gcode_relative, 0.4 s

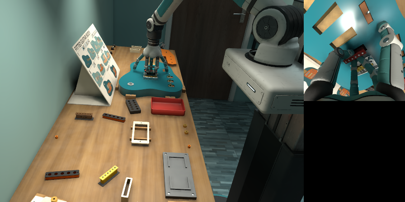R 372 -546 60, 1 -2 -100, 7 100 -2, 11, tips 0 -14 146, 89 -29 145, 9 11 146, -8 10 146, -89 -29 145. Base. Camera 528 747 600, -12 -87 -49, -99 9 7

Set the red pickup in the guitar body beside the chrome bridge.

G91 G1 X0.1 Y-0.2 Z-1.7 A0.0 B0.0 C0.0 S0.0
M100 (thumb) 0.0 -3.3 1.4
M100 (middle) 0.5 1.6 0.2
M100 (ring) -0.3 2.6 0.9
